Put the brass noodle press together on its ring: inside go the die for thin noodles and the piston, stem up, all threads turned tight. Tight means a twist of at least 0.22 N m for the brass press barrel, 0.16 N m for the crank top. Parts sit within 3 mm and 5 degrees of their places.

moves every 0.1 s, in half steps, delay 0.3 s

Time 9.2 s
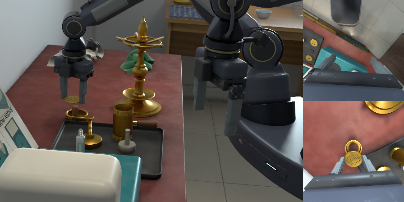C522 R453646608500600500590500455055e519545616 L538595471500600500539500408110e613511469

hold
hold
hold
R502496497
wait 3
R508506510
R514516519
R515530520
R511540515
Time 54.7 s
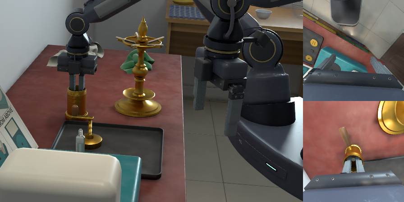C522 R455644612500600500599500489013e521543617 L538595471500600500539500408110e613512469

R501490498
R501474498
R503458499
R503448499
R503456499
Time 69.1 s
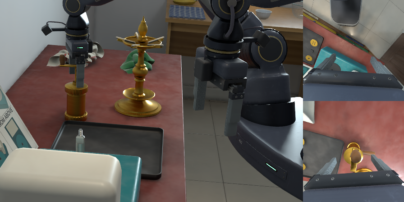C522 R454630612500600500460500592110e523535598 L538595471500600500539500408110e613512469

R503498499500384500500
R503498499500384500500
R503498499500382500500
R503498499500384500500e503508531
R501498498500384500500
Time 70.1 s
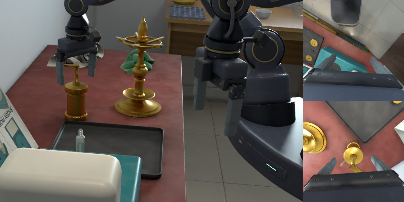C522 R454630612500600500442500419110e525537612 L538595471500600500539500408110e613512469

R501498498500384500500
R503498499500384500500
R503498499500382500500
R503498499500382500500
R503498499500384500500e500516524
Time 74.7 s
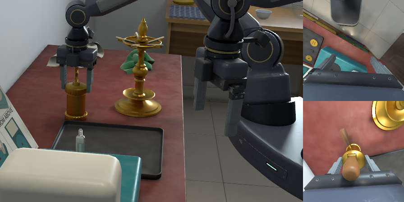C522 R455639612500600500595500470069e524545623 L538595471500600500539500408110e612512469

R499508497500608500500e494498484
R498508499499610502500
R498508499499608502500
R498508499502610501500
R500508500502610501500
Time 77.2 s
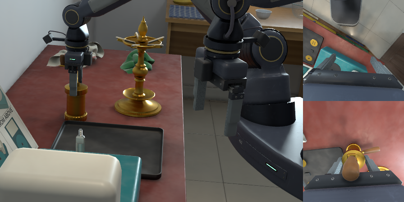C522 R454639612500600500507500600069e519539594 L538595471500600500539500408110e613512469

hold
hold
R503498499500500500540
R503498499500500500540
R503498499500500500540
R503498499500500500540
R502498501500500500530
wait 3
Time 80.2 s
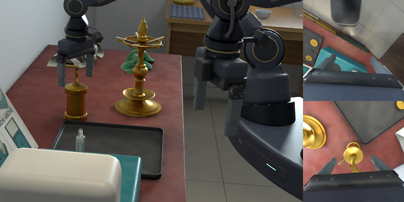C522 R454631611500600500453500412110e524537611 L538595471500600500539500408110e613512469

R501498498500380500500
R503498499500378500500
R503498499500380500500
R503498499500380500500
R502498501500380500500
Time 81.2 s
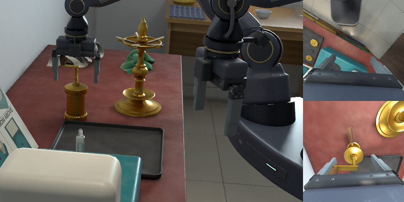C522 R454631611500600500599500511110e526542623 L538595471500600500539500408110e613512469

R501504498499386502500
R503522499499406502500
R503540499500428500500
R503544499500452500500
R501532498500470500500
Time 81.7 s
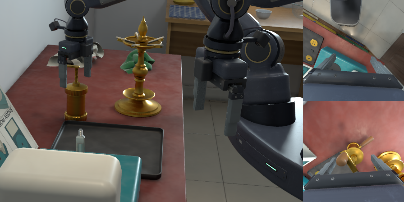C522 R454632611500600500540500591110e526546627 L538595471500600500539500408110e613512469

R503516499
R503504499501496503500
hold
R503498499500500500500
hold
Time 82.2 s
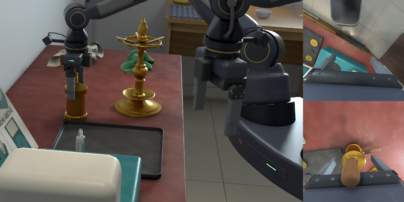C522 R454640611500600500509500600110e524551630 L538595471500600500539500408110e613512469

hold
R503498499500500500460
R503498499500500500460
R503498499500500500460
hold
R501498498500500500460
R501498498500500500460e499508504
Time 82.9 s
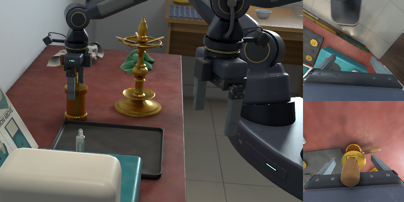C522 R454640611500600500509500600110e524550630 L538595471500600500539500408110e613512469

R503498499500500500460
R501498498500500500460
R503500499500504500490
R503504499500518500490
R503508499500538500490
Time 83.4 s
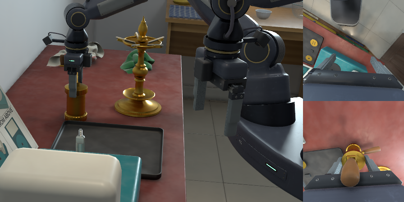C522 R454640612500600500509500600069e524551630 L538595471500600500539500408110e613512469

R503508499500570500500
R503508499500596500500
R503508499500610500500
R503508499500612500500
R503508499500612500500
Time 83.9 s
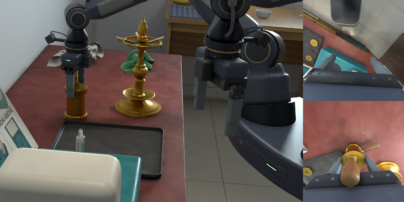C522 R454640612500600500535500594069e524550629 L538595471500600500539500408110e613512469

R503510499500614500500
R503510499500614500500
R503510499500614500500
R503512499500612500500e494496484
R501512498500612500500e494496484
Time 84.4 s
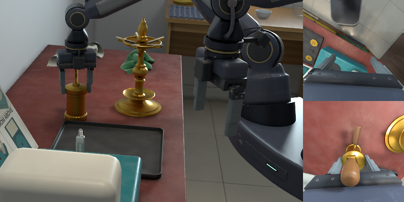C522 R454641612500600500597500523069e523547624 L538595471500600500539500408110e613512469

R501514498500612500500e492496480
R501514498500614500500e491496477
R501516498500612500500
R501516498500612500500
R501518498500612500500
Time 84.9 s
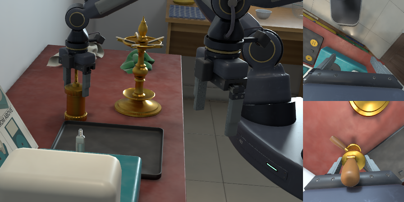C522 R455641612500600500571500430069e522544619 L538595471500600500539500408110e612512469

R501518498500612500500
R501518498500612500500
R501520498500614500500
R501520498500612500500
R501522498500610500500
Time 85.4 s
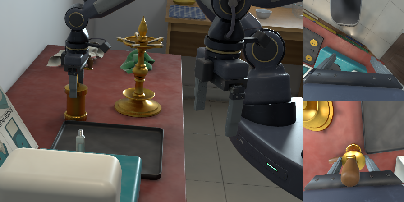C522 R455641611500600500480500402069e521541612 L539595470500600500539500408110e612512469

R500522500500614500500
R500524500500614500500
R500524500500614500500
R500526500500614500500e487510477
R500526500500612500500
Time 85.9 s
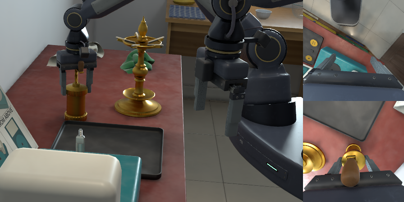C522 R454641611500600500407500465069e520540605 L539595470500600500539500408110e612512469

R500526500500606500500
R500526500500588500500
R500526500500568500500
R500526500500546500500
R500526500500534500500
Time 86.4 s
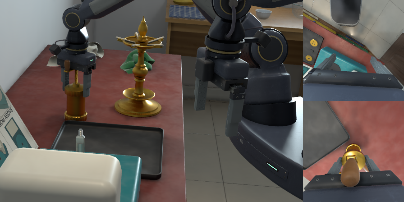C522 R454641611500600500419500559069e518540598 L539595470500600500539500408110e612511469

R502526501500526500500
R503526499500524500500
R501526498500520500500
R501526498500514500500
R501526498500510500500
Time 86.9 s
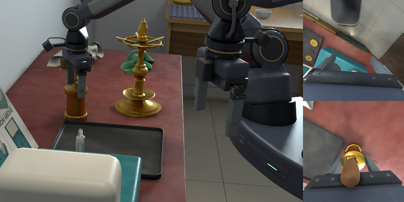C522 R454641611500600500449500586069e518541595 L539595470500600500539500408110e612511469

R503526499500510500500
R503526499500510500500
R503526499500510500500
R501526498500512500500
R501526498500512500500
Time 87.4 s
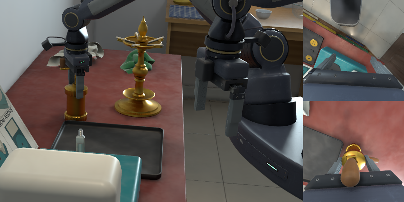C522 R454641611500600500459500591069e517541594 L539595470500600500539500408110e612511469

R501526498500510500500
R503526499500510500500
R503526499500510500500
R503526499500512500500
R501526498500518500500
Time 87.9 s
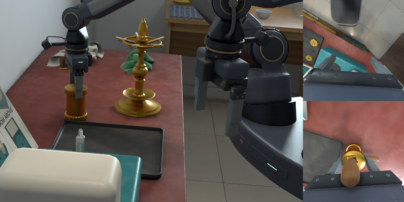C522 R454641611500600500466500594069e517541593 L539595470500600500539500408110e612511469

R499500502500498500500
hold
hold
hold
hold
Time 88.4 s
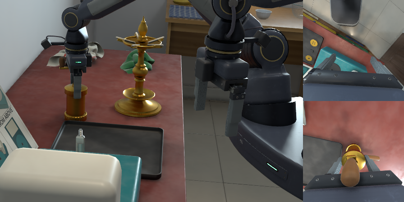C522 R454641611500600500472500596069e517541593 L538595470500600500539500408110e612512469

R503500499500500500516
hold
hold
hold
hold
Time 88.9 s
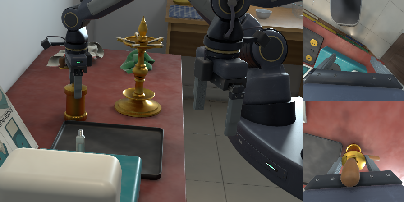C522 R454641612500600500469500595069e518540593 L538595471500600500539500408110e613511469

hold
R502494501
R502474501
R500448500
R501422498
R506406499500498500500
R512402496500496500500
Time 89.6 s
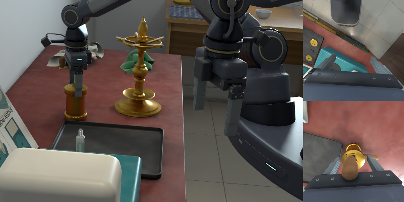C522 R454638612500600500469500595085e518540593 L538595471500600500539500408110e613511469

R522404493500492500500
R536410486500484500500
R552418480500476500500
R570430473500470500500
R580446472500466500500
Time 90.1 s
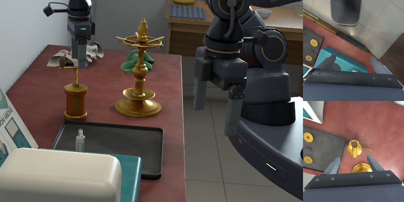C522 R457614611500600500465500594085e527530593 L538595471500600500539500408110e613511469

R581464471499464497500
R578476471499466497500
R559488478500474500500
R542494485500482500500
R520498492
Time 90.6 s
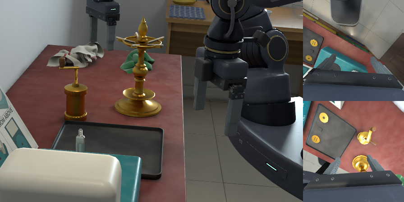C522 R475600604500600500440500580085e547516597 L538595471500600500539500408110e613511469

hold
R503498499
hold
hold
hold
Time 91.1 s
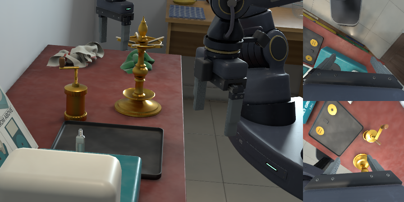C522 R482599601500600500432500573085e555513601 L538595471500600500539500408110e613511469

hold
hold
hold
hold
hold
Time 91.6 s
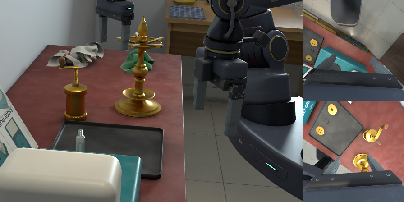C522 R482599601500600500432500573085e555513601 L538595471500600500539500408110e613511469

hold
hold
hold
hold
hold
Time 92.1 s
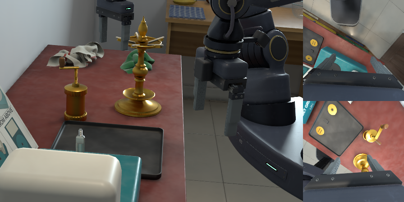C522 R482599601500600500432500573085e555513601 L538595471500600500539500408110e613511469

done
